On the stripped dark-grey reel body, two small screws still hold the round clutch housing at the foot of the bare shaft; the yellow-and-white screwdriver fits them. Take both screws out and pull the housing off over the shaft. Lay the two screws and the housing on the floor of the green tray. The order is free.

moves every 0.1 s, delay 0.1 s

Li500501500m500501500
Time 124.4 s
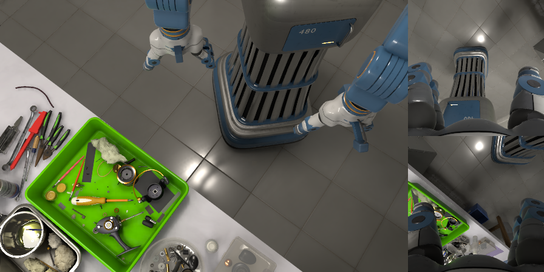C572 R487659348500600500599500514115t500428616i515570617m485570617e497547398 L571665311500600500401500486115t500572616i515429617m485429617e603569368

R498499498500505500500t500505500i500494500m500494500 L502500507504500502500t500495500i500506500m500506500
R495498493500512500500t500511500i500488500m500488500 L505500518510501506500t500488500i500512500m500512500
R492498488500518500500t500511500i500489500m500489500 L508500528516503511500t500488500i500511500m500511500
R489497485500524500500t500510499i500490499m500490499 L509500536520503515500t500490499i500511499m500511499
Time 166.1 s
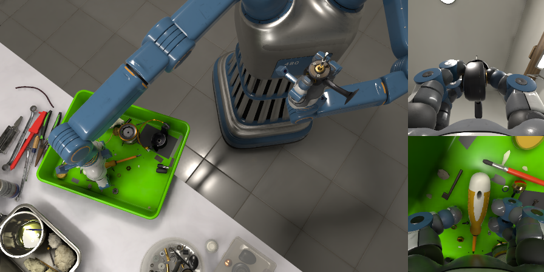C572 R428721300501600498467502595036t500470608i515529609m485529609e480659358 L556644329484402491428518433022t500523615i515478617m484478617e638684355

hold
Lm511514492
hold
hold
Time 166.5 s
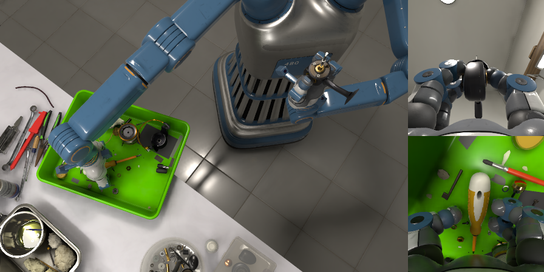C572 R428721300501600498467502595036t500470608i515529609m485529609e480659358 L556644329484402491428518433022t500523615i515478617m484478617e638684355

hold
Rt500503500i500497500m500497500
Rt500505500i500495500m500495500
Rt500505500
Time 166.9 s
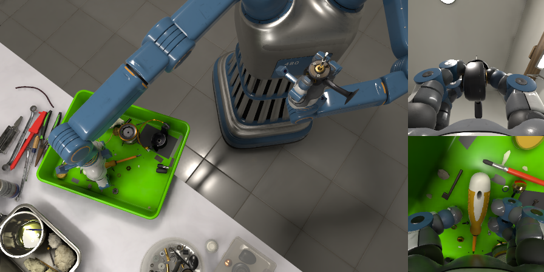C572 R428721300501600498467502595034t500471608i515528609m485527609e480659358 L556644329484402491428518433022t500523615i515478617m484478617e638684355

Rt500505500i500495500m500495500
Rt500505500i500495500m500495500
Rt500505500i500495500m500495500
Rt500505500i500495500m500495500
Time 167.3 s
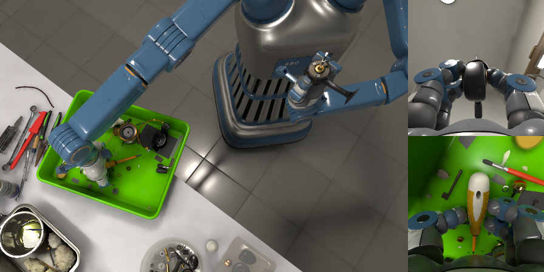C572 R428722300501600498467502595023t500477608i515522609m485522609e480659357 L556644329484402491428518433022t500523615i515478617m484478617e638684355

Rt500505500i500495500m500495500
R500501500t500499500i499500500m500495500
Ri499501499m500495500
Rt500502499i500497498m500498499
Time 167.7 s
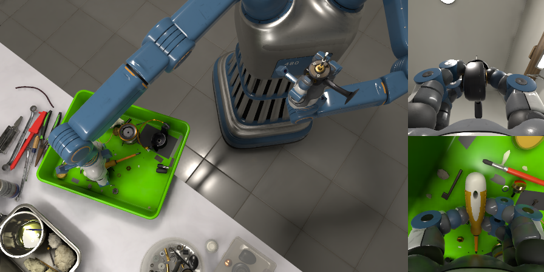C572 R428722300501600498467502595017t500480608i515520610m485517610e480660358 L556644329484402492428518433022t500523615i515478617m484478617e638684355

Rt500507497i500493497m500497497
Rt500511494i500490495m500494495
Rt500511493
R500501501i500491495m500493495
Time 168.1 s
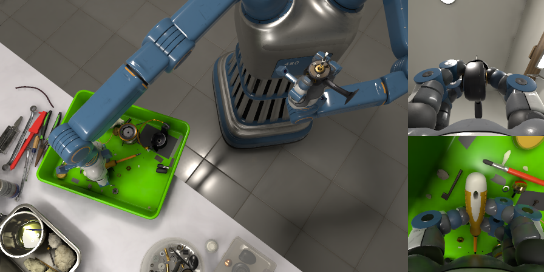C572 R428722300501600498467502595014t500481607i516519609m485516609e480660358 L556644329484402491428518433022t500523615i515478617m484478617e638684355

hold
R500501500t500509494
R500502500
hold
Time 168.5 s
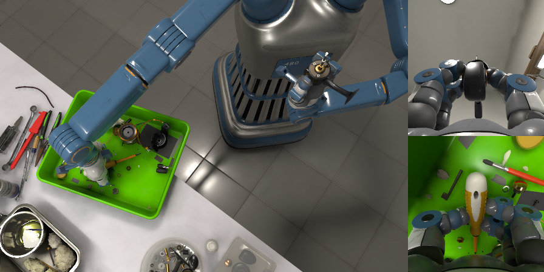C572 R428722300501600498467502595014t500481607i516519609m485516609e480660358 L556644329484402491428518433022t500523615i515478617m484478617e638684355

Li489513493m512513493
hold
hold
hold
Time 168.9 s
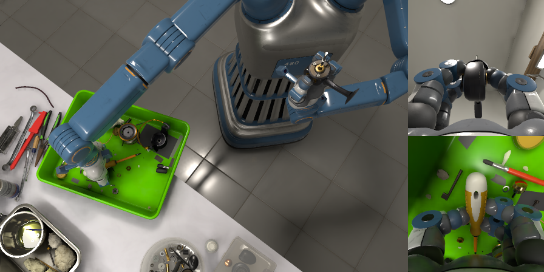C572 R428722300501600498467502595014t500481607i516519609m485516609e480660358 L556644329484402492428518433022t500523615i515478617m485478617e638684355

hold
R500499501t500510493i500490494m500492495
R500497501
R500494501
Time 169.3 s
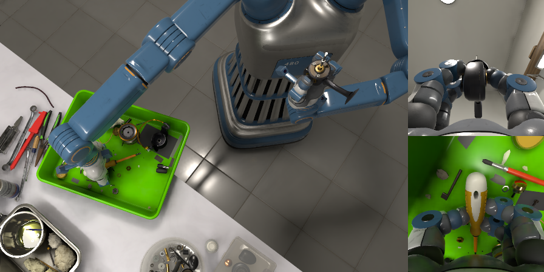C572 R428722300501600499468502595014t500481607i516519609m485516609e480660358 L556644329484402491428518433022t500523615i515478617m485477617e638684355

R500491500 L500499501
R500488500
R500487500
R500484500
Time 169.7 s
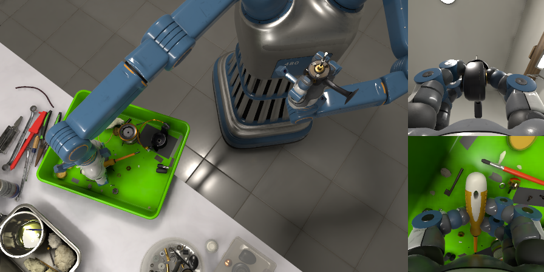C572 R428718300501600499468502595014t500481607i516519609m485516609e480657357 L556644329484402491428518433022t500523615i515478617m485477617e638684355

R501482501
R501480501
R501479501
R500479501
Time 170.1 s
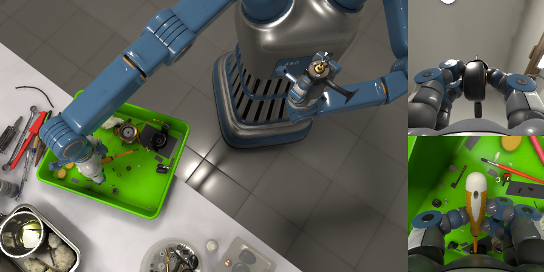C572 R428710300501600499467502595014t500481607i516519609m485516609e481652357 L556644329484402491428518433022t500523615i515478617m485477617e638684355

R501481501
R501485501
R501491501
R500496501
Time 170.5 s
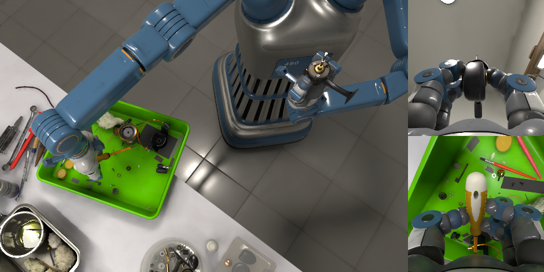C572 R429703301501600499468502595014t500481607i516519609m485516609e481648358 L556644329484402491428518433022t500523615i515478617m485477617e638684355

hold
hold
hold
R503491504 L499500501499491499500
R507483508 L497500500497482498500
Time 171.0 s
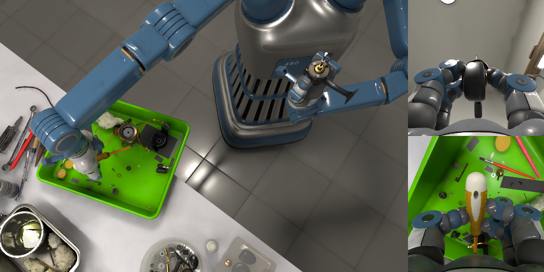C572 R429702301501600499467502595014t500481607i516519609m485516609e481648358 L556644329484402491428518433022t500523615i515478617m485477617e638684355

R512473512 L497499500494472498500
R516467515498499500500 L495500499492464497500e495509502
R522463514493497501500 L494501498492457496500
R528461513489494501500 L495501497491452495500
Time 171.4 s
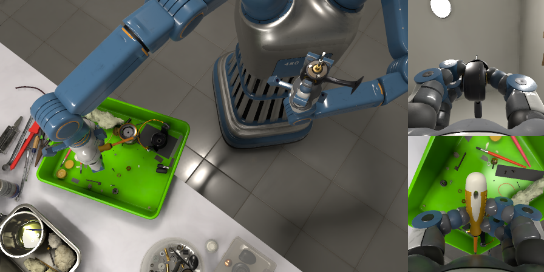C572 R433692305501600497467503594014t500481607i516519609m485516609e488627360 L554644329484402493461513409022t500523615i515478617m485477617e637687355

R533463511485491501500 L495501496490451495500e496497498
R534466508481489501500 L496500495490451495500e497494497
R535467507480488501500 L497500494491451495500e499500500
R534467507481489501500 L499500494491450496500
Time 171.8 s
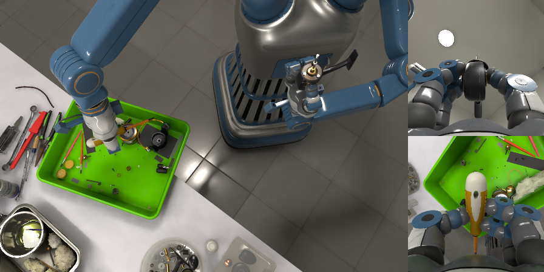C572 R447676310501597474455523586014t500481607i516519609m485516609e497600378 L552645327481402494534499406022t500523615i515478617m485477617e635687355

R534468506481489501500 L501500493491450496500e502501501
R534468506480488501500 L502500493491451495500e503496499
R534467506480488501500 L503499494491451495500e503499500
R533467506480489501500 L504498494491450496500
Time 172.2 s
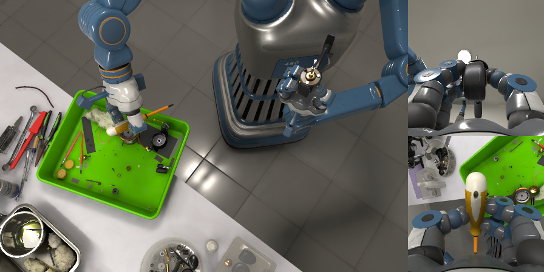C572 R462662312506584447440546566014t500481607i516519609m485516609e500587400 L552645324479402493588484456022t500523615i515478617m485477617e635688355

R533468506480489501500 L505499495491450496500e504502501
R534468506480488501500 L506499496492450495500e506497500
R534467506480488501500 L507498498491450496500i489513492m513514492
R533467505480489501500 L507498499491451496500
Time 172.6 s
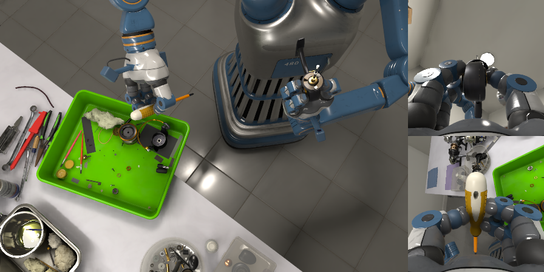C572 R477648315515565425430561538014t500481607i516519609m485516609e502584419 L555645321479403490592477531022t500523615i515478617m485477617e637688356

R533468505480488501500 L507499501491451496500e506500501
R533468505480488501500 L508498502491450496500e506497500
R533468505480488501500 L507497504491450496500
R533468505479488502500 L506497505491451496500e504499501
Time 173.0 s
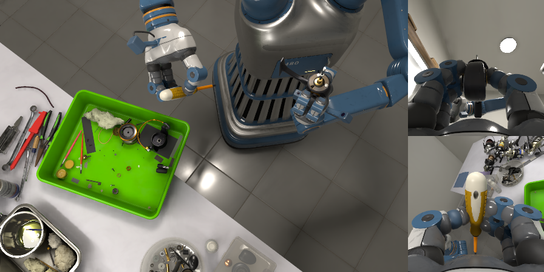C572 R492633317529540413425566506014t500481607i516519609m485516609e501585433 L558645321481403488543481588022t500523615i515478617m485477617e640689357

R533467505479489502500 L505498506490451496500e503497500
R533467506480489501500 L504498506490451496500e502504502
R534468506480488501500 L503499506491456497500e502502501
R534468505479488502500 L502498506493464498500e500495498
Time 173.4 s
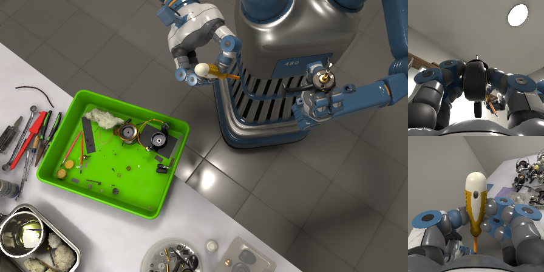C572 R507619319543513411426561473014t500481607i516519609m485516609e495590441 L560644324483402489470494595022t500523615i515478617m485477617e641690358

R535469504480488502500 L500498504495474498500e500497499
R536472505481489501500 L500499503496482499500
R538482504485492501500 L500500502498491500500
R537494503491495500500
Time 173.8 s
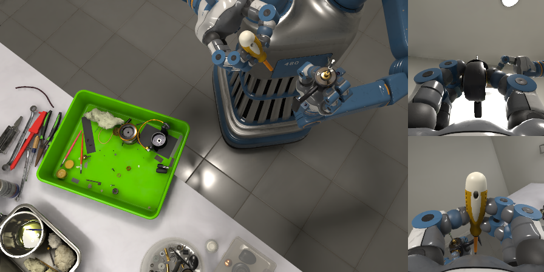C572 R522606321558488420432547444014t500481607i516519609m485516609e490592440 L561644325485402490433503574022t500523615i515478617m485477617e641690357

R532502502496498500500e498499492 L500499500
R526506501e499499493
R520506501
R515505501
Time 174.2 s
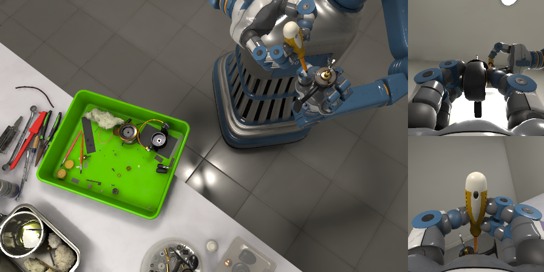C572 R536606322562482423434541437014t500481607i516519609m485516609e490592436 L560644325485402490431503573022t500523615i515478617m485477617e641690357

R510503501
R506502501 L500499501500499500500
hold
hold
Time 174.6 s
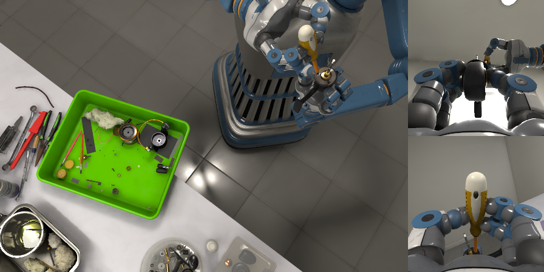C572 R541607322562482423434541437014t500481607i516519609m485516609e491591435 L560644325485402490431503572022t500523615i515478617m485477617e641690357

hold
R501500501500499501500
R503501503500498502500
R504501503
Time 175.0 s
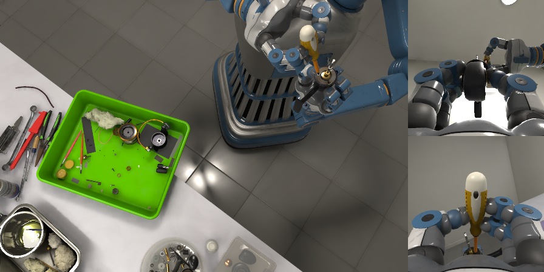C572 R542608322563483424434541437014t500481607i516519609m485516609e491591435 L560644326485402490431503572022t500523615i515478617m485477617e641690357

R503501503500499501500
R502501502
R500501501
hold
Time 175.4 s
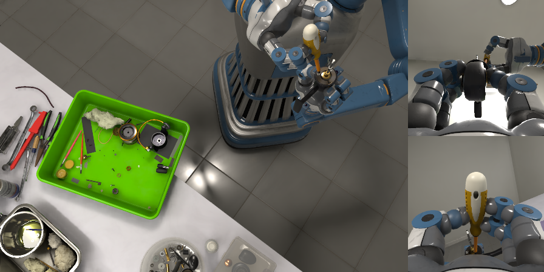C572 R543608323564484425435540436014t500481607i516519609m485516609e490591435 L560644326485402490431503572022t500523615i515478617m485477617e641690357

Ri499489494m500492494
hold
hold
R501501501
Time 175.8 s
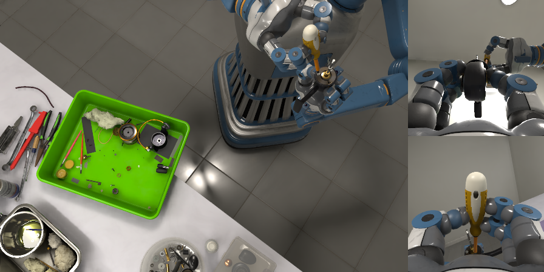C572 R543608323564484425435540436014t500481607i516519609m485516609e490591435 L560644326485402490431503572022t500523615i515478617m485477617e641690357

R501502501
hold
R500501501
R500501501
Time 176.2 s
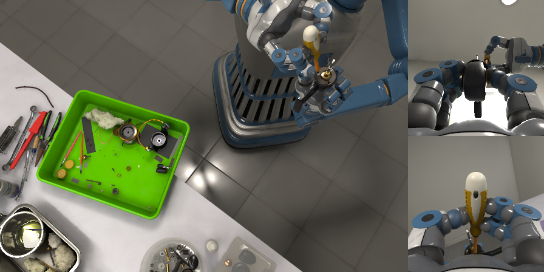C572 R543609323564484425435540436014t500481607i516519609m485516609e491591435 L560644326485402490431503572022t500523615i515478617m485477617e641690357

hold
R500501500
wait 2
R500501501
R502500501500499503500
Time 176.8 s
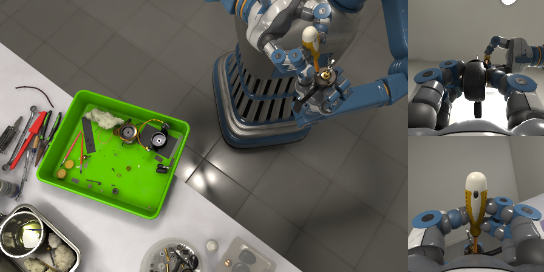C572 R543609323564484425435540436014t500481607i516519609m485516608e491591434 L561644326485402490431503572022t500523615i515478617m485477617e641690358

R505499500500499506500
R508498500500500508500
R509497500500500509500
R510498500500499510500
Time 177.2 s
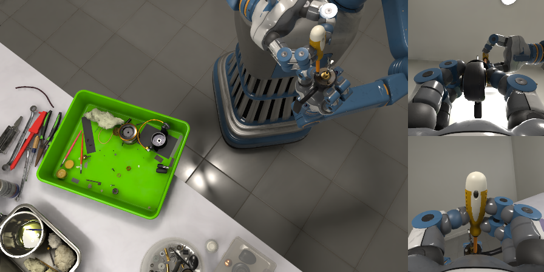C572 R545609323566490425432534435014t500481607i516519609m485516608e491591435 L561644326485402490431503572022t500523615i515478617m485478617e641690358

R510498500500499510500
R509499501501499509500
R507500501501499507500
R504500501
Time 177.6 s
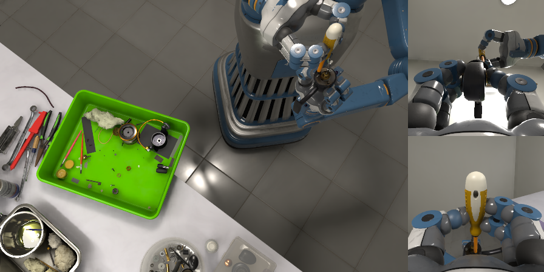C572 R549608323568499426429525434014t500481607i516519609m485516608e491591436 L561644326485402490431503572022t500523615i515478617m485478617e641690358

hold
hold
R500499500
R500498500
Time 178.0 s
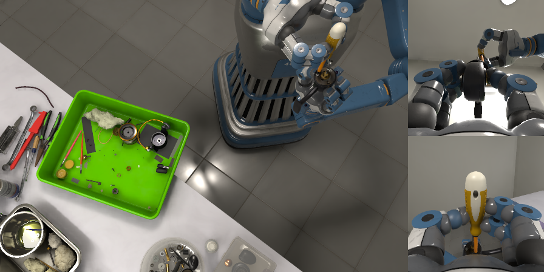C572 R550608323568500426428523434014t500481607i516519609m485516608e491591436 L561644326485402490431503572022t500523615i515478617m485478617e641690358

R500497500499497500500
R500496500498494500500
R500497500498491499500
R499498501498489499500
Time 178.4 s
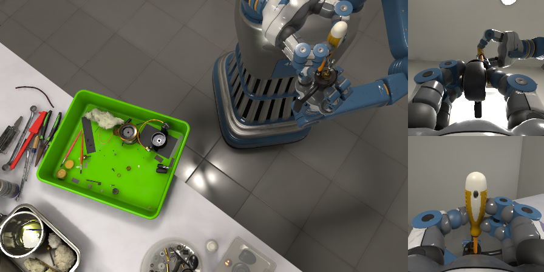C572 R550607323572499431433522430014t500481607i516519609m485516608e492590434 L560644326485402490431503572022t500523615i515478617m485478617e641690357

hold
R500500500500501500500
R501499501501505500500
R501500501501505500500
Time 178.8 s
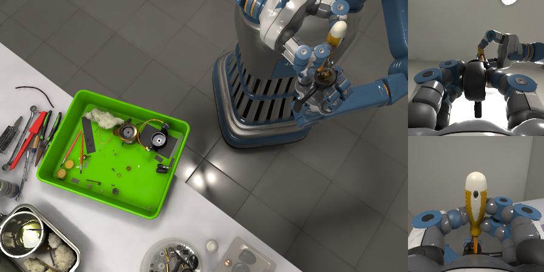C572 R550607323576498435437522426014t500481607i516519609m485516608e492589432 L560644326485402490431503572022t500523615i515478617m485478617e641690357

R500500501501503500500
hold
Rt500510494i499489493
hold
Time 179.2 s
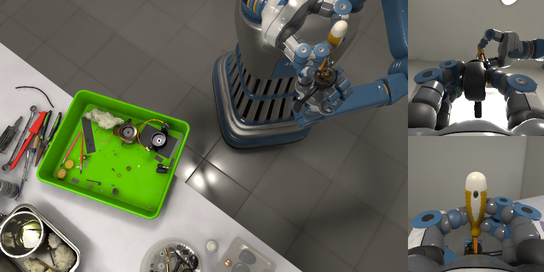C572 R550607323573499432434523428014t500481607i516519609m485516608e492590433 L560644326485402490431503572022t500523615i515478617m485478617e641690357

R500500500500501501500
R500500498500503501500
R500500498501505500500
R500500499501505500500
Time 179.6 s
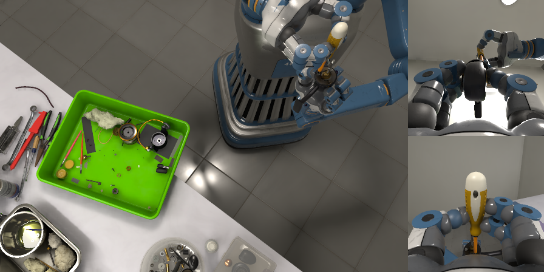C572 R550607322571500430432523431014t500481607i516519609m485516608e492590434 L560644326485402490431503572022t500523615i515478617m485478617e641690357

R500500500500504501500
R500501501
R500501501501502500500
R500500501501502500500
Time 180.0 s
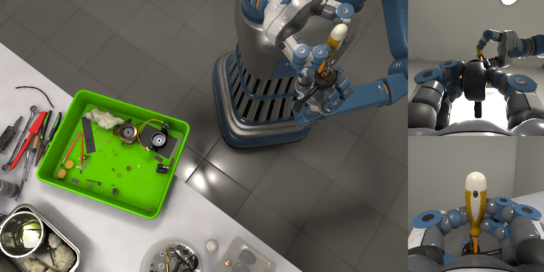C572 R550607322568501426428523434014t500481607i516519609m485516608e491590435 L560644326485402490431503572022t500523615i515478617m485478617e641690357

R500501501500502500500
R500501500500502500500
R501501500
R501502501
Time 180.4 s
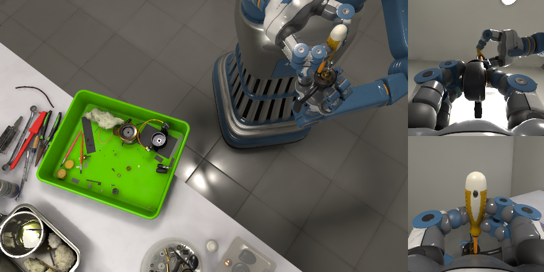C572 R550607322565501424426523437014t500481607i516519609m485516608e491591436 L560644326485402490431503572022t500523615i515478617m485478617e641690357

R500502501500501500500t500510493m500493496
hold
hold
R501500500
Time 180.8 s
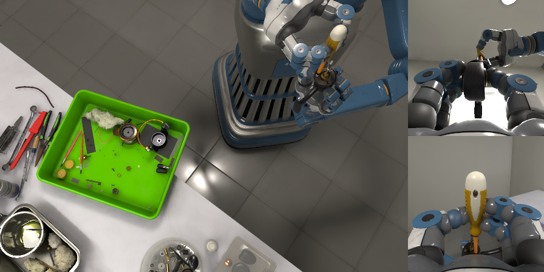C572 R550608322565501424426523437014t500481607i516519609m485516609e491591436 L561644326485402490431503572022t500523615i515478617m485478617e641690358

R501499500
R501499501
hold
hold
R501500501
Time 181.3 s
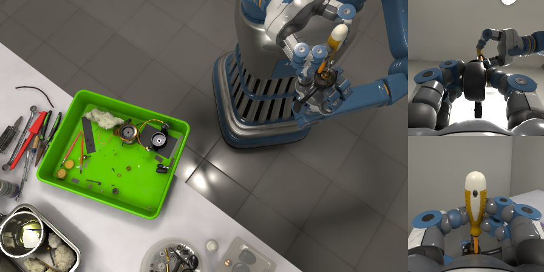C572 R550608322565501424426523437014t500481607i516519609m485516609e491591436 L561644326485402490431503572022t500523615i515478617m485478617e641690357

hold
hold
R500501501
R500501500
R500501500
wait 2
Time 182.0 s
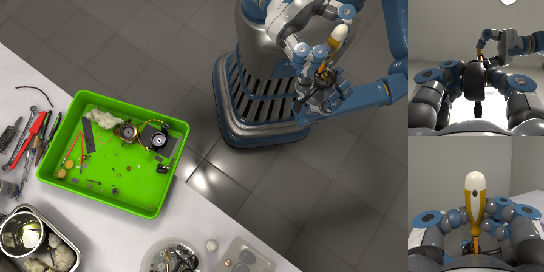C572 R550608323565501424426523437014t500481607i516519609m485516609e492591436 L561644326485402490431503572022t500523615i515478617m485478617e641690358

R500499500
R499498500
R499497500500500499500
R498497500500500498500
R497497501500499497500
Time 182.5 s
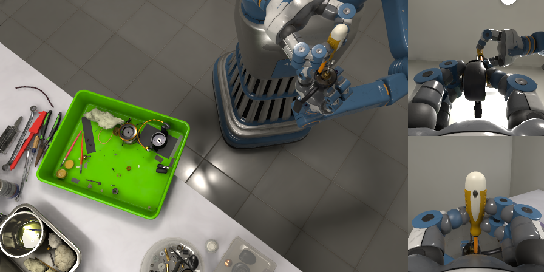C572 R550607322565501424426524437014t500481607i516519609m485516609e491591436 L560644326485402490431503572022t500523615i515478617m485478617e641690357

R496498501500499496500
R497499500500500497500
R499501500
hold
